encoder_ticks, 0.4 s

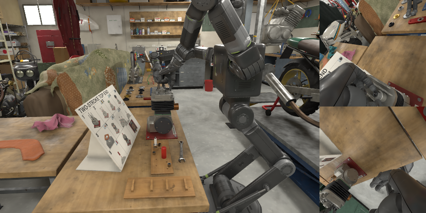R joints 103 71 -110 82 -32 88 -101, 411 -303 265, -26 97 0, 2 1 -100, 66, tips 15 6 124, 24 87 125, 6 88 126, -10 40 66, -21 39 59. L joints 148 13 -132 132 71 -34 99, 352 3 252, 0 0 -100, -88 48 0, 8, tips 15 -30 124, 15 -64 125, 6 -43 74, -10 -40 66, -22 -39 59. Torso joints 295. Base. Camera 364 1035 499, 3 -94 -33, -100 -3 -2
3225,2852,800,2975,1682,3054,900,66,15,6,124,24,87,125,6,88,126,-10,40,66,-21,39,59,3730,2199,549,3547,2851,1663,3169,8,15,-30,124,15,-64,125,6,-43,74,-10,-40,66,-22,-39,59,295,0,0,2048

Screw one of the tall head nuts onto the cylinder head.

3224,2852,799,2976,1682,3053,899,66,14,6,125,24,87,125,6,88,125,-10,40,65,-21,39,59,3609,2082,732,3435,3101,1180,3591,8,15,-30,124,15,-63,125,6,-43,74,-10,-40,66,-21,-39,60,296,0,0,2048
